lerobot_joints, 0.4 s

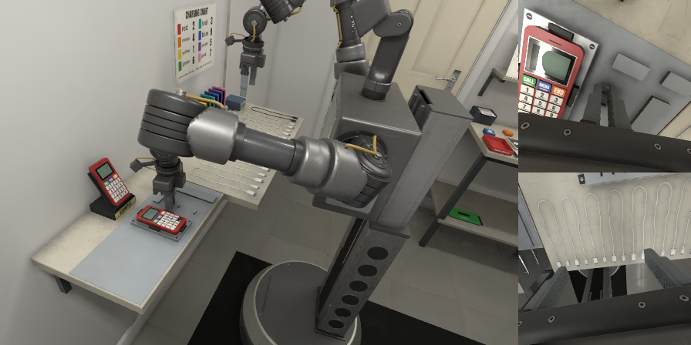R joints 162 12 -147 120 -30 47 -173, 421 -179 277, 0 0 -100, 0 -100 0, 110. L joints 107 22 -121 99 -63 12 -8, 536 192 16, 0 0 -100, 10 -99 0, 11. Torso joints 673. Base. Camera 208 790 645, 10 -80 -59, -97 -22 14
{"right_j1.pos": 161.6, "right_j2.pos": 11.9, "right_j3.pos": -146.5, "right_j4.pos": 119.6, "right_j5.pos": -29.5, "right_j6.pos": 46.9, "right_j7.pos": -172.6, "right_grip.pos": 100, "left_j1.pos": 107.1, "left_j2.pos": 21.9, "left_j3.pos": -121.4, "left_j4.pos": 99.4, "left_j5.pos": -62.9, "left_j6.pos": 11.7, "left_j7.pos": -8.2, "left_grip.pos": 10, "t1.pos": 673.3, "forward.pos": 0.0, "left.pos": 0.0, "turn_left.pos": 0.0}

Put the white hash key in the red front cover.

{"right_j1.pos": 161.7, "right_j2.pos": 11.9, "right_j3.pos": -146.5, "right_j4.pos": 119.7, "right_j5.pos": -29.5, "right_j6.pos": 46.9, "right_j7.pos": -172.5, "right_grip.pos": 100, "left_j1.pos": 109.1, "left_j2.pos": 22.8, "left_j3.pos": -121.8, "left_j4.pos": 101.4, "left_j5.pos": -62.9, "left_j6.pos": 12.7, "left_j7.pos": -15.5, "left_grip.pos": 8, "t1.pos": 673.4, "forward.pos": 0.1, "left.pos": 0.0, "turn_left.pos": 0.0}
